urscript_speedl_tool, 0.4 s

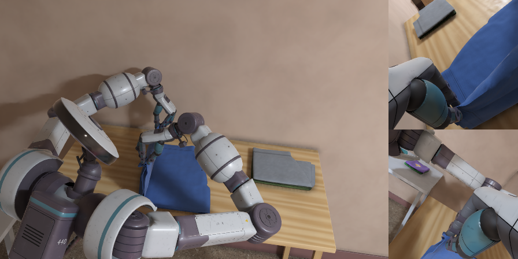R -140 1001 1415, -27 96 5, -95 -27 16, 0, tips 20 45 154, 29 63 155, 6 61 153. L -107 1089 1837, -27 96 3, -95 -27 16, 0, tips 22 -43 154, 28 -65 156, 6 -62 154. Base. Camera 1224, 3 52 86, 100 -5 0

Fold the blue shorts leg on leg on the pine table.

speedl(in_tool([0.000, -0.082, 0.022, -0.07, 0.00, 0.00]), a=5) # right
rq_move(255) # right
set_thumb([0.000, 0.000, 0.000]) # right
set_index([0.000, 0.000, 0.000]) # right
set_middle([0.000, 0.000, 0.000]) # right
speedl(in_tool([-0.001, -0.042, 0.012, -0.07, -0.01, 0.00]), a=5) # left
rq_move(255) # left
set_thumb([0.000, 0.000, 0.000]) # left
set_index([0.000, 0.000, 0.000]) # left
set_middle([0.000, 0.000, 0.000]) # left
set_base([0.000, 0.000, 0.000])
